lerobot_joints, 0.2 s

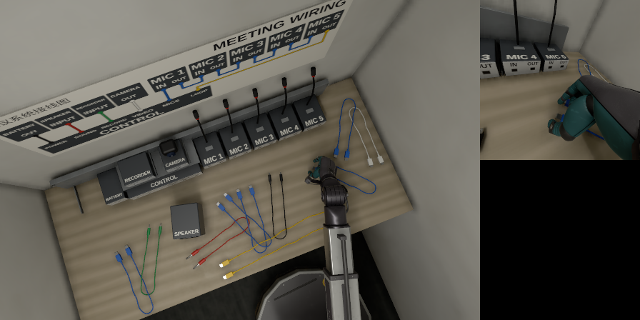R joints 20 100 137 -4 -61 38, 750 -241 38, 25 23 -94, 63 -78 -3, 19, tips 15 21 122, 16 74 123, 7 37 87, -9 31 78, -18 32 70. Torso joints 393. Base. Camera 669 118 1404, 17 -7 -98, -42 -91 0
{"j1.pos": 20.2, "j2.pos": 100.4, "j3.pos": 137.2, "j4.pos": -4.4, "j5.pos": -60.8, "j6.pos": 38.4, "grip.pos": 20, "thumb_x.pos": 15.3, "thumb_y.pos": 21.2, "thumb_z.pos": 122.0, "index_x.pos": 15.6, "index_y.pos": 73.5, "index_z.pos": 123.0, "middle_x.pos": 6.5, "middle_y.pos": 36.6, "middle_z.pos": 87.3, "ring_x.pos": -8.6, "ring_y.pos": 31.2, "ring_z.pos": 78.3, "little_x.pos": -18.3, "little_y.pos": 31.9, "little_z.pos": 70.5, "t1.pos": 392.8, "forward.pos": 0.0, "left.pos": 0.0, "turn_left.pos": 0.0}

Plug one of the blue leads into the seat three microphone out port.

{"j1.pos": 20.2, "j2.pos": 99.9, "j3.pos": 135.6, "j4.pos": -4.5, "j5.pos": -60.3, "j6.pos": 38.5, "grip.pos": 20, "thumb_x.pos": 15.2, "thumb_y.pos": 21.3, "thumb_z.pos": 122.0, "index_x.pos": 15.5, "index_y.pos": 73.7, "index_z.pos": 123.0, "middle_x.pos": 6.5, "middle_y.pos": 37.0, "middle_z.pos": 86.9, "ring_x.pos": -8.7, "ring_y.pos": 31.8, "ring_z.pos": 78.3, "little_x.pos": -17.6, "little_y.pos": 32.1, "little_z.pos": 70.7, "t1.pos": 392.8, "forward.pos": 0.0, "left.pos": 0.0, "turn_left.pos": 0.0}
